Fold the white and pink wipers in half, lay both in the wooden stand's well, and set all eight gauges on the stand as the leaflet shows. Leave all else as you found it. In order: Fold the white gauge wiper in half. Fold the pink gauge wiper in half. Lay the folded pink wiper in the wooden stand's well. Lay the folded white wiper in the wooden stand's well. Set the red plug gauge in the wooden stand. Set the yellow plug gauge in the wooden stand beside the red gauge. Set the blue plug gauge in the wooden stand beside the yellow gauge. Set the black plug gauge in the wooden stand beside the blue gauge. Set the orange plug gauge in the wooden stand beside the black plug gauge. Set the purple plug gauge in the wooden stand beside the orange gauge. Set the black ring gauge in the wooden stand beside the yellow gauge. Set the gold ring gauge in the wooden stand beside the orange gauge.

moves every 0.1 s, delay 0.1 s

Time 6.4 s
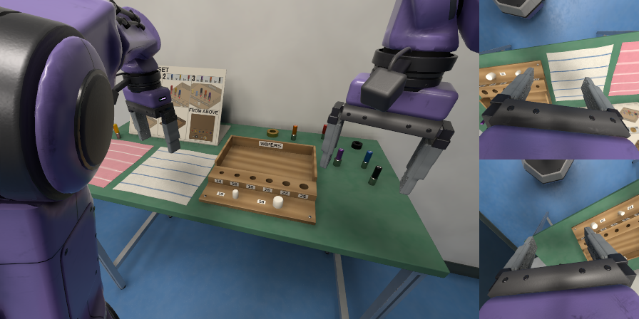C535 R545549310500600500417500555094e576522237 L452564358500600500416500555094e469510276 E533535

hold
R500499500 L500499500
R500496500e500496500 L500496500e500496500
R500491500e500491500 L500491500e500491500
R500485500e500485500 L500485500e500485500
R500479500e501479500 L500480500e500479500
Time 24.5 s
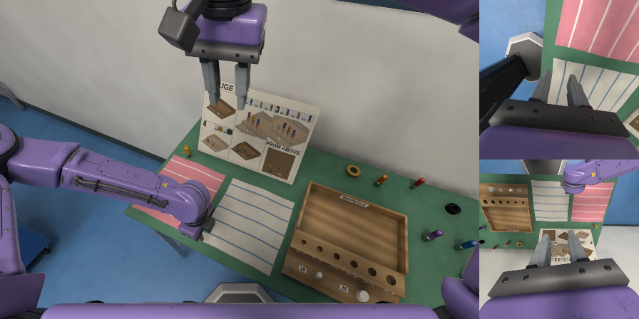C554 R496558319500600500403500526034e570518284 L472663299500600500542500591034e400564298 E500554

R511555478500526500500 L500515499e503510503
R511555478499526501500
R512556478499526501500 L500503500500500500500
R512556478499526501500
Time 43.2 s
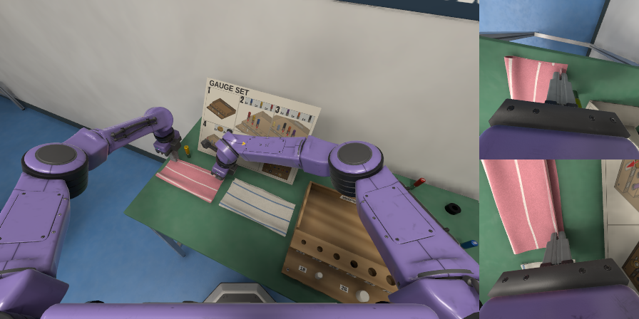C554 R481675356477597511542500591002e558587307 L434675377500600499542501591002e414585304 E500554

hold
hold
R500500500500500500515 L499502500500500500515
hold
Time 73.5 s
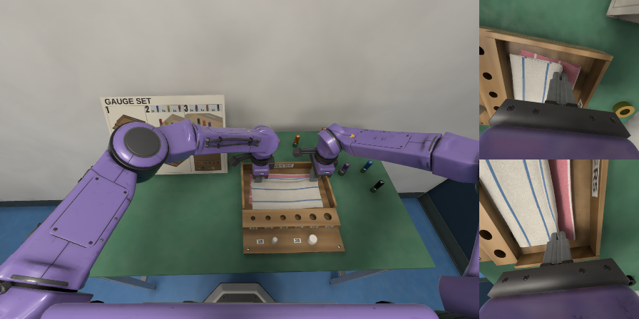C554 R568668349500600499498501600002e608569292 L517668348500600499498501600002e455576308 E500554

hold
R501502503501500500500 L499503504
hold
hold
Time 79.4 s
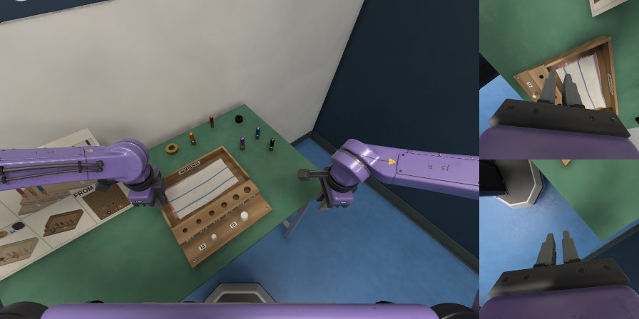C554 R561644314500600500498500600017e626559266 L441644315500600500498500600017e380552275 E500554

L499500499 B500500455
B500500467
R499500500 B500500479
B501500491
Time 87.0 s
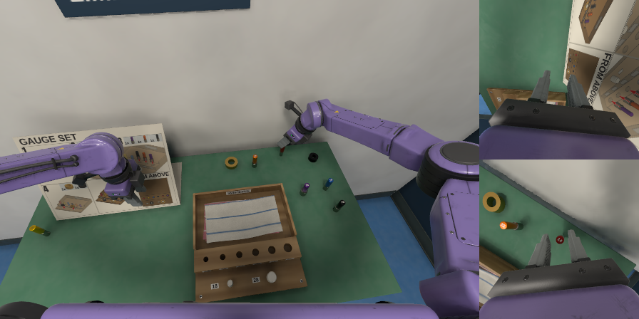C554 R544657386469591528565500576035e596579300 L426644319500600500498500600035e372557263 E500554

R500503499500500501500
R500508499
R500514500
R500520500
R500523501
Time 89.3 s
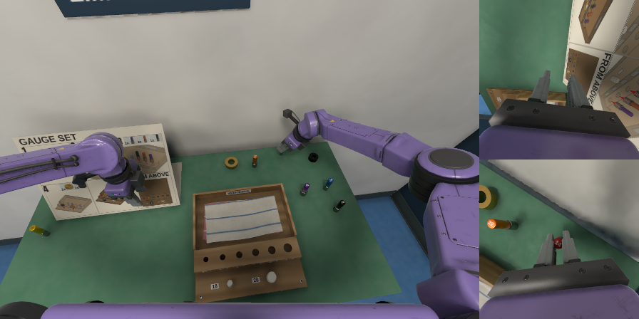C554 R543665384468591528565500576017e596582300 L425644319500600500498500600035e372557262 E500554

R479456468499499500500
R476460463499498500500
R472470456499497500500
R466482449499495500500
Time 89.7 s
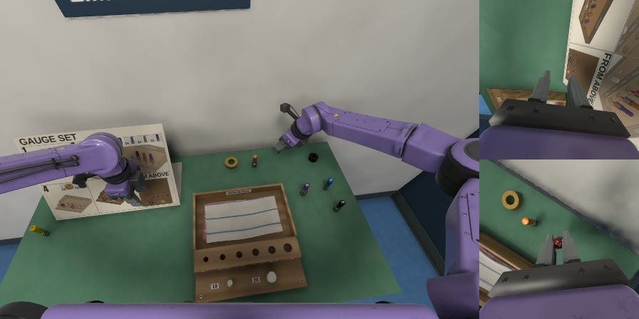C554 R537651376468591528565500576017e602573297 L425644319500600500498500600035e372557263 E500554

R462493443499493500500
R459500439499492500500
R458504436500492500500
R457505435500492500500
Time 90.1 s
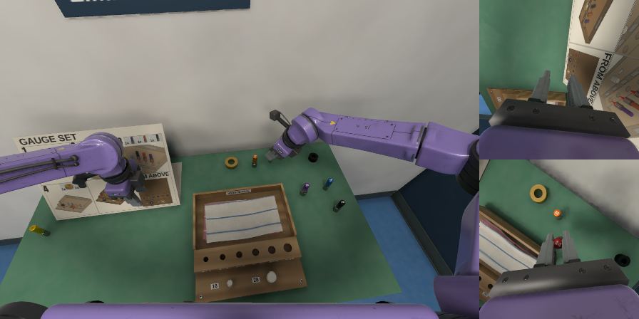C554 R527647362467591526561500579017e605568295 L425644319500600500498500600035e372557263 E500554

R457505435500492500500
R457505436499491500500
R458505436499491500500
R458505435499491500500
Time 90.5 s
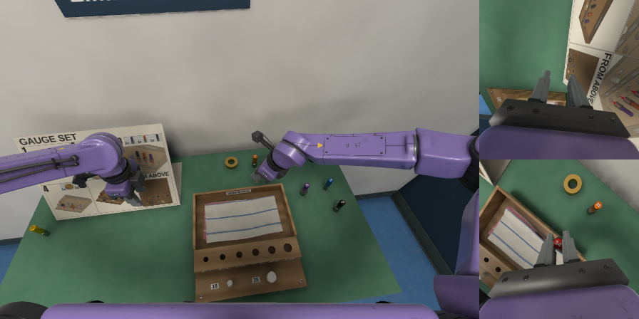C554 R512649340465591523554500584017e603567296 L425644319500600500498500600035e372557263 E500554

R458505435500492501500
R458505435500492501500
R458505436500492501500
R458505436500491500500e463512517
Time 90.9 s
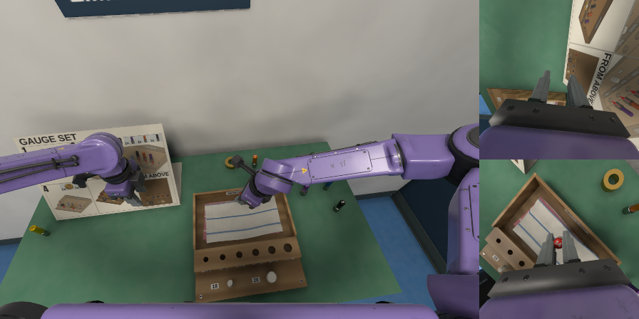C554 R499651320463591519546500589017e596567300 L426644319500600500498500600035e372557263 E500554

R458505436500491500500e458513517 Le500500500
R458505436500491500500
R459505438500492501500
R463509442499493501500
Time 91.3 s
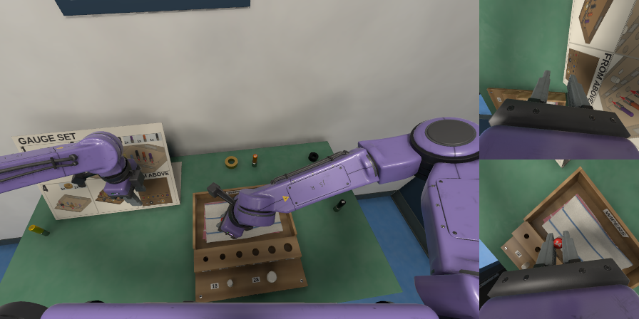C554 R486652300461591516537500593017e584570305 L426643319500600500498500600035e372557262 E500554

R469510452499495501500
R478511466500496500500
R487509479500498500500
hold
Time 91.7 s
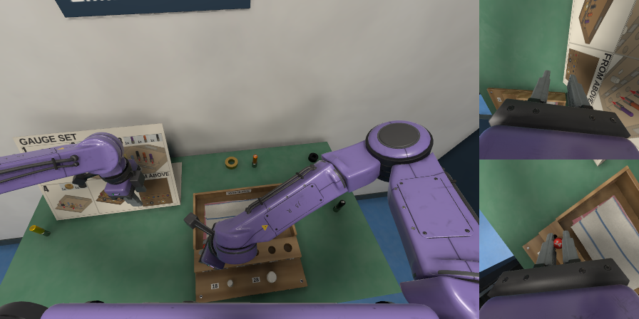C554 R476655284460591513531501595017e570575309 L426644319500600500498500600035e373557263 E500554

hold
hold
hold
hold
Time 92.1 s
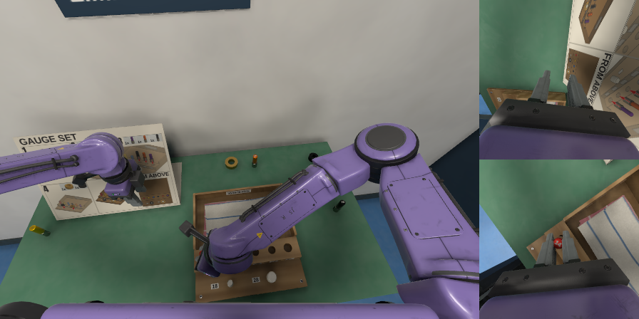C554 R474657282460591512530501595017e567577309 L425644319500600500498500600035e372557263 E500554

R499502500
R499505501501500500500
R499510501
R499514500
R499518500
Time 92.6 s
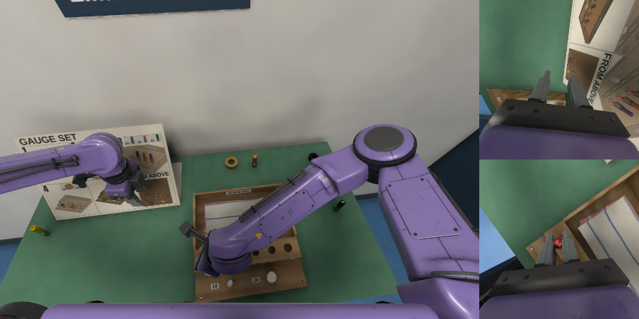C554 R474658282460591513530500595017e566577309 L426644319500600500498500600035e372557263 E500554

R500520499
R500518500
R500513500
R500507500
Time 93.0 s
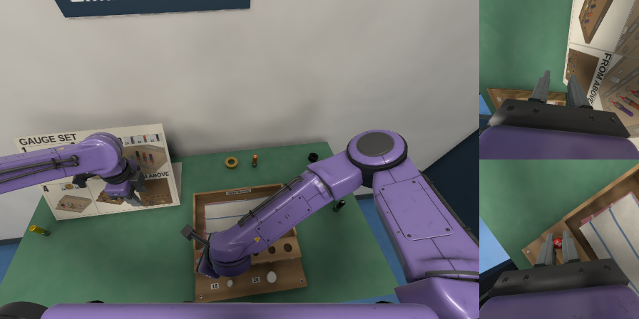C554 R474664282460591513530500595017e565581309 L425644319500600500498500600035e372557263 E500554

hold
hold
hold
R500501500500500500519
hold
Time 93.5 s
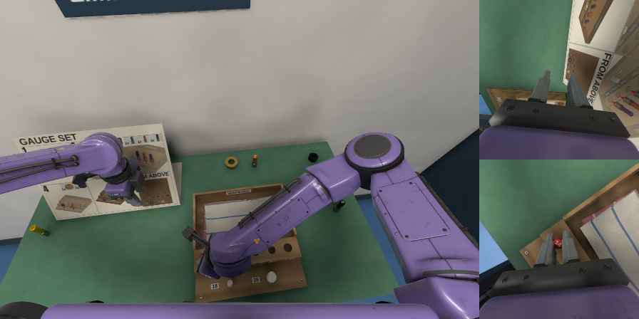C554 R474665282460591513530500595017e565582308 L426644319500600500498500600035e372557263 E500554

hold
hold
R500496500 L496500499
R500490500 L489502498
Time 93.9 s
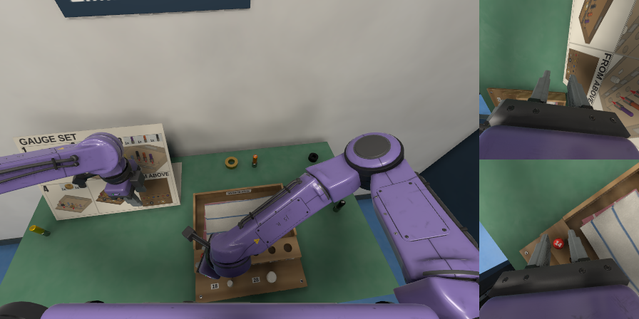C554 R474666282460591513530500595036e565582308 L426644319500600500498500600035e372557263 E500554

R501479500 L475504495
R502468500500500499500 L459506492500501500500
R509461503 L444508489
R520463507499500497500 L435511486500502500500
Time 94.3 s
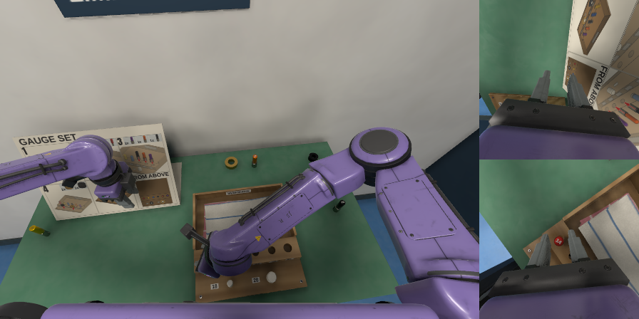C554 R474659282460591513530500595036e566579308 L417645318500600500498500600035e369561257 E500554

R536470513498500495500 L431513485e495575436
R551481519497500492500 L430514484500502500500
R563488524497500491500 L428513484499502501500
R569493527497500490500 L427513483
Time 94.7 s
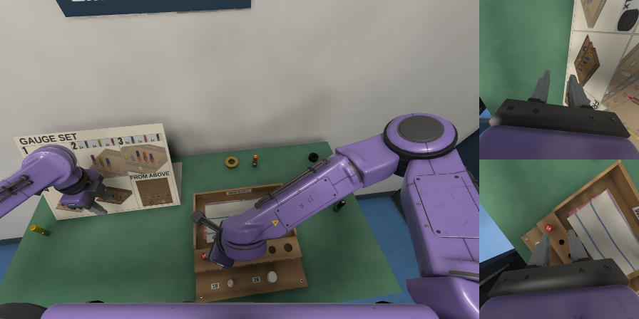C554 R485650286465593511530500595036e576570308 L397648314501600501500499600035e367583238 E500554

R570494528497500490500 L426513483499502502500e512532468
R570495529497500490500 L426513483e512526475
R570495529497500490500 L426513483500502501500e510521482
R570495529496500490500 L426512484e508515488
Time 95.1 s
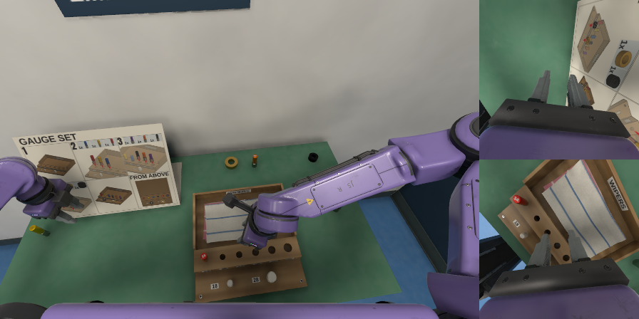C554 R506648295474596509530499595036e595562300 L374653309501600500502500600035e370595226 E500554

R571496528496500489500 L427512485500502501500e505511494
R572495526496500489500 L429511485e503508500
R573495524497500489500 L437509487e501505503
R573495523497500489500 L451507490500501501500e500503505
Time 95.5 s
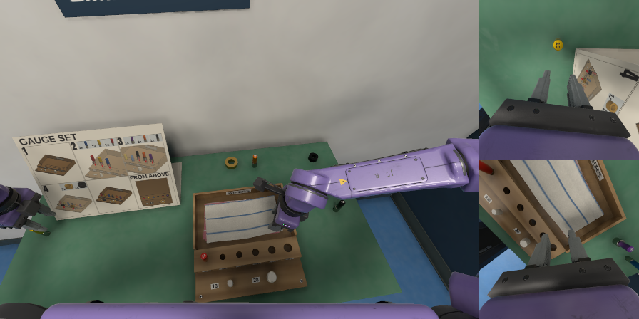C554 R525647302483598506530500595036e610557289 L354656305501600500504500600035e372599223 E500554

R572495523497500490500 L467504493
R570495523496500490500
R562496521497500491500
R549497516497500492500 L497500500
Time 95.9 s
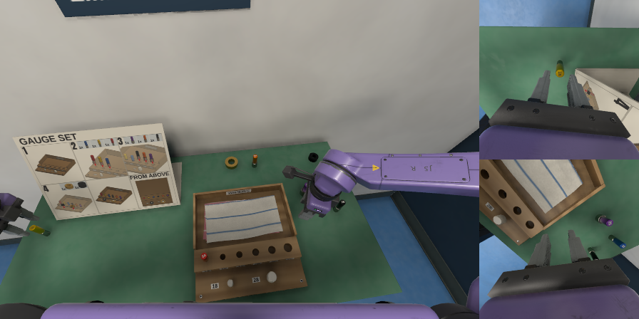C554 R550645310494600502530500595036e620556276 L341658303501600500505500600035e372600225 E500554

R533498511
hold
hold
hold
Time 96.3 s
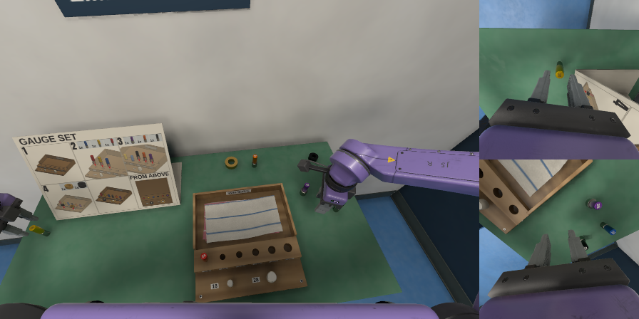C554 R560644314499600500530500595036e624555270 L341658303500600500505500600035e372600225 E500554

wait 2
L500505500
L499511501
L499521501
L499527501
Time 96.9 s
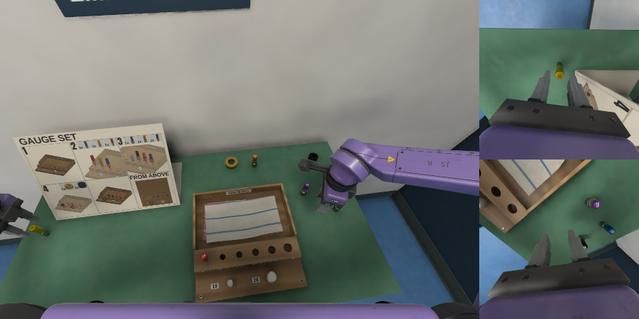C554 R560644314500600500530500595036e624555270 L341659303500600500505500600035e372600225 E500554

L500527500e503508504
L500521500
L500513500
hold
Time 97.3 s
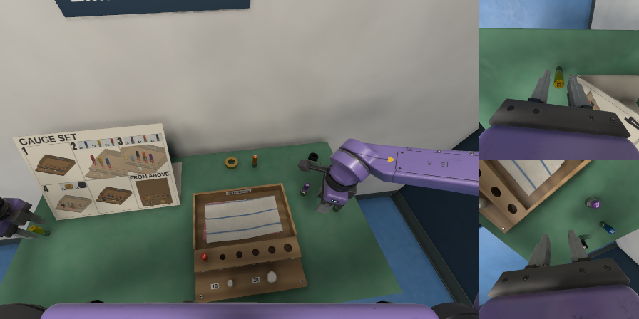C554 R560644314500600500530500595036e624555270 L341667303500600500505500600035e373602226 E500554

L500502500
hold
hold
L500500500500500500464
hold
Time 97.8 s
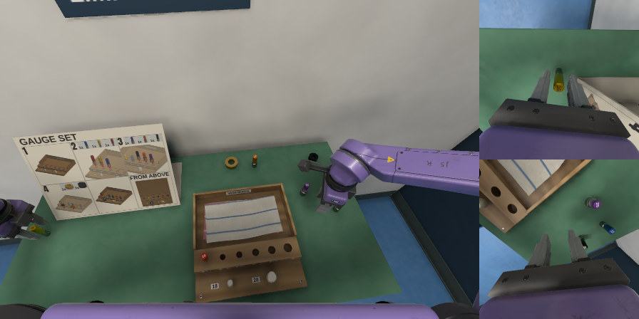C554 R560644314500600500530500595036e624555270 L341669303500600500505500600035e373603226 E500554

hold
hold
L501497500
L503492500
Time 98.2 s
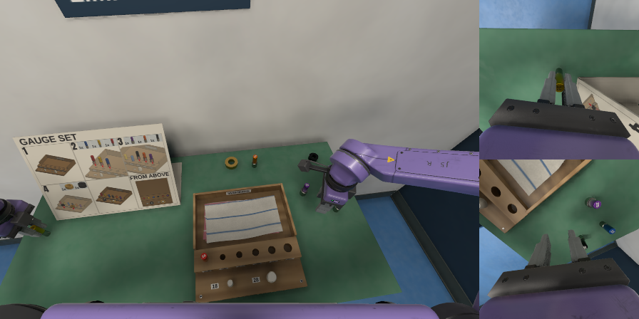C554 R560644314500600500530500595036e624555270 L341669303500600500505500600017e373603226 E500554

L510485499
R501500500 L522477497
L538475495e504500482
L553478492e506502478
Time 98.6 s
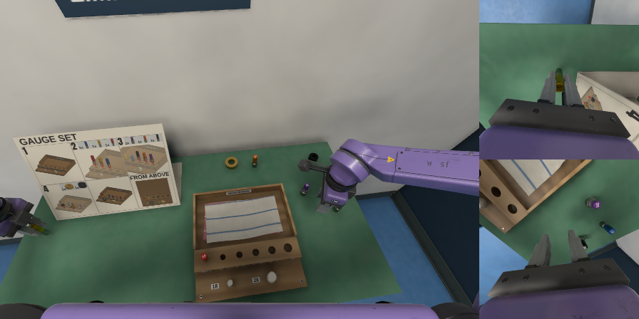C554 R560644314500600500530500595036e624555270 L344664302500600500505500600017e373602224 E500554

L565482491e507503477
L572487490e507501478
L575488490e505499482
L577490491e503496487
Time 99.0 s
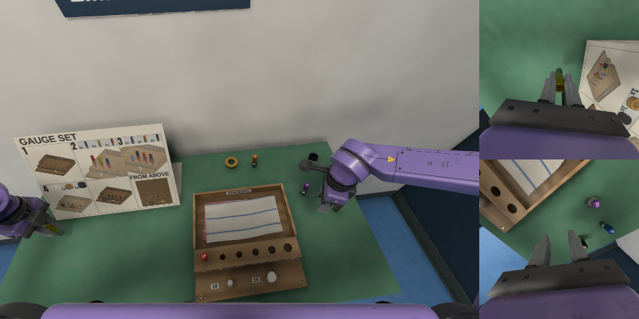C554 R560644314500600500530500595036e624555270 L363659300499600501505499600017e375602217 E500554

L577490492e499493494
L578490495e495490502
L578489499e489485514
L578489504e484480528
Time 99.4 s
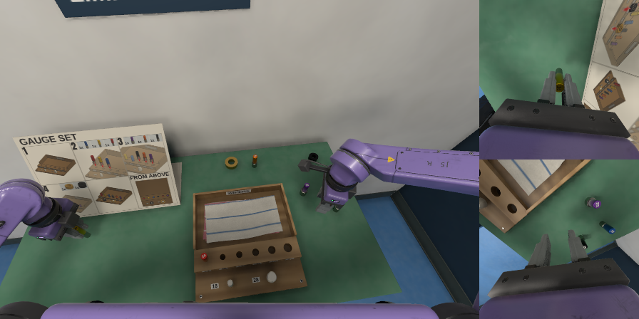C554 R560644314500600500530500595036e624555270 L387656298499600500505500600017e375601214 E500554

L578489509e479472544
L577490513
L575490514
L569491513
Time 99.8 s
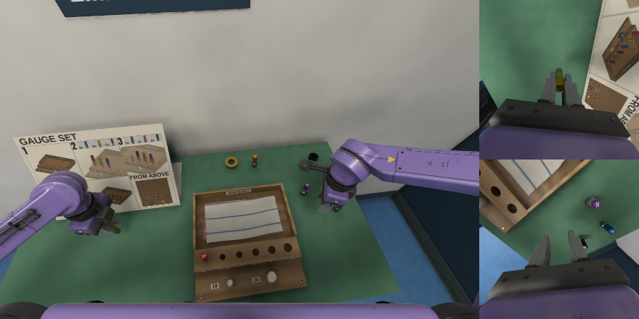C554 R560644314500600500530500595036e624555270 L408653300499600500505500600017e370593226 E500554

L566491511
L567491508e523410594
L572491504
L577492499
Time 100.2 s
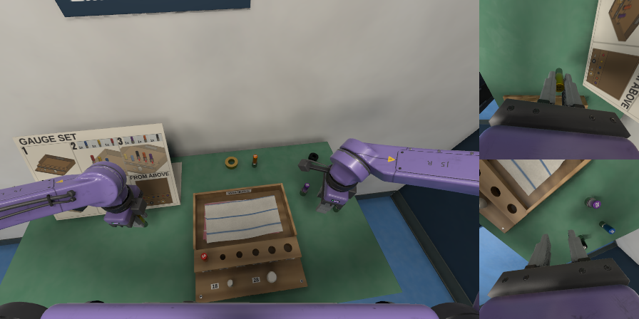C554 R560644314500600500530500595036e624555270 L431649304499600500505500600017e368565254 E500554

L579492494e555459576
L578492489e559469567
L577492483e562476558
L575491476e564480550
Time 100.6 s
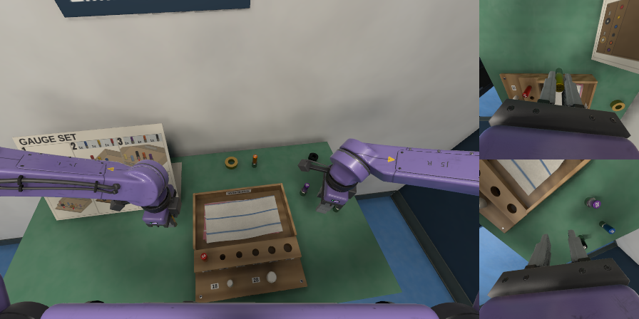C554 R560644314500600500530500595036e624555270 L455647302499600500505500600017e384549279 E500554

L572491470e566482542
L567491463e566484535
L560494459e565487528
L548502461e559494523
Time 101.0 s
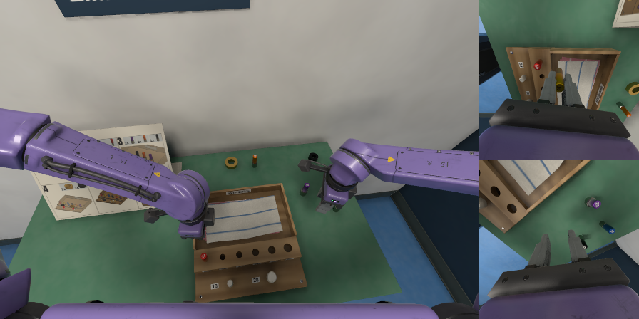C554 R560644314500600500530500595036e624555270 L476644293499600500505500600017e405543294 E500554

L536513468e552502519
L522526479e539513518
L511534489e528520516
L504532496e518521513
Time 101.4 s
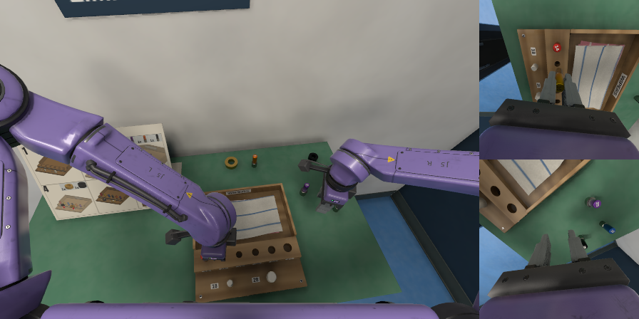C554 R560644314500600500530500595036e623555270 L487649284499600500505500600017e422542301 E500554

L501525499
L500515500
hold
hold
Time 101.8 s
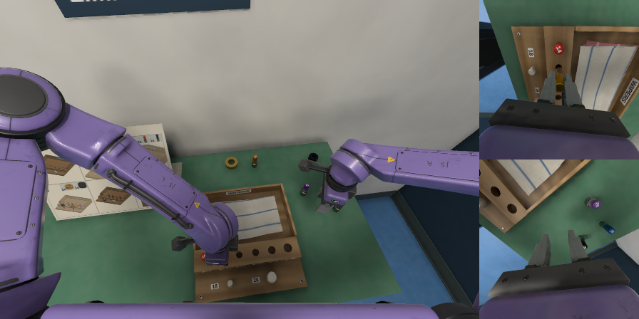C554 R560644314500600500530500595036e624555270 L488657283500600500505500600017e427548304 E500554

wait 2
L499502499
L499505499
L499510499
L499514499
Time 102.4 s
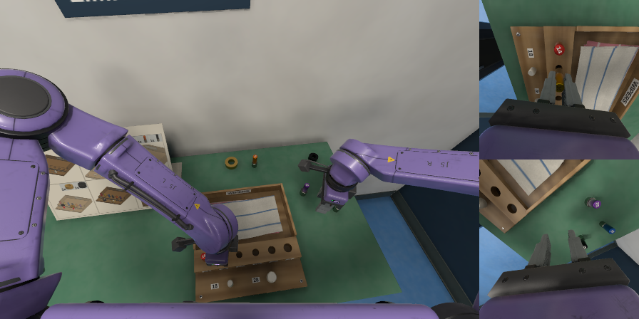C554 R560644314500600500530500595036e624555270 L488658283500600500505500600017e427548304 E500554

L499518500
L499520500
L499518500
L500513500
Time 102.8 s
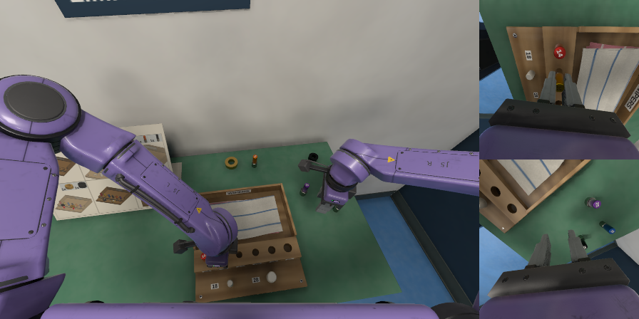C554 R560644314500600500530500595036e624555270 L487663283500600500505500600017e429552306 E500554

L500507500
hold
hold
hold
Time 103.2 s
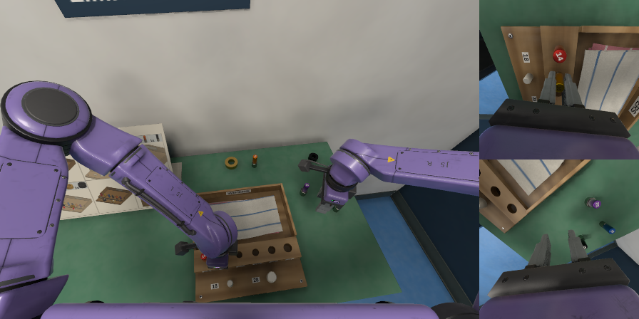C554 R560644314500600500530500595036e624555270 L487666283500600500505500600017e430554307 E500554

L500500500500500500519
hold
hold
hold
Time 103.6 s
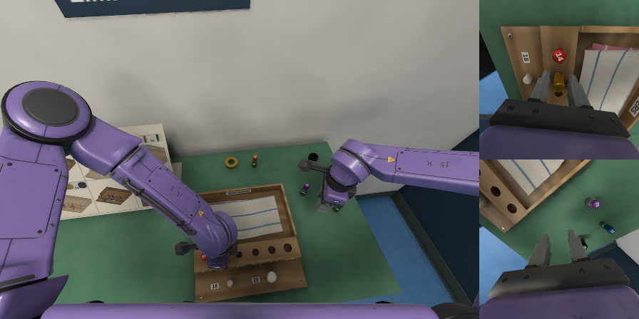C554 R560644314500600500530500595036e624555270 L487666283500600500505500600036e430554307 E500554

R500500501 L500499499e498502500
R504502506 L500494499e496498499
R510505514500499500500 L499487500e492492497
R519511528500498500500 L496476503e488482492
R529516541500496499500 L492468507e478475488
